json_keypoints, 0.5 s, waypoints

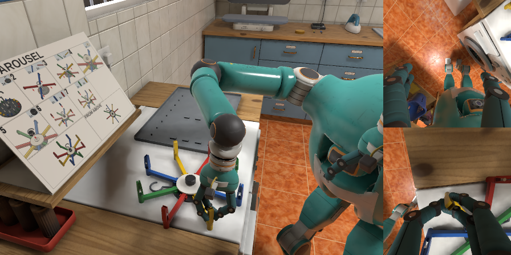R 537 -84 51, 15 4 -99, 63 -77 6, 0, tips 0 -8 144, 12 11 147, -12 -4 141. L 345 136 206, 0 0 -100, 0 -100 0, 126, tips 0 75 145, 12 -74 147, -12 -74 147. Base. Camera 807 272 589, -43 -73 -54, -86 51 -1
{"right": {"points": [518.6, -89.0, 169.6, 530.7, -75.9, 50.6, 543.4, -91.3, 51.8], "thumb": [0.0, -8.0, 143.5], "index": [11.5, 11.4, 146.5], "middle": [-11.5, -4.0, 141.1]}, "left": {"points": [345.4, 136.2, 326.3, 345.5, 63.0, 206.4, 345.4, 209.1, 206.3], "thumb": [0.0, 75.1, 145.4], "index": [11.5, -74.1, 146.5], "middle": [-11.5, -74.1, 146.5]}, "base": [0.0, 0.0, 0.000]}

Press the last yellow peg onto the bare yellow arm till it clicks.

{"right": {"points": [514.0, -90.5, 169.0, 528.1, -76.4, 50.3, 540.2, -92.3, 51.5], "thumb": [0.0, 10.0, 134.1], "index": [11.5, -13.5, 133.6], "middle": [-11.5, -9.7, 138.0]}, "left": {"points": [345.9, 136.2, 326.2, 346.1, 62.9, 206.3, 346.0, 209.0, 206.1]}, "base": [0.0, -0.1, 0.000]}
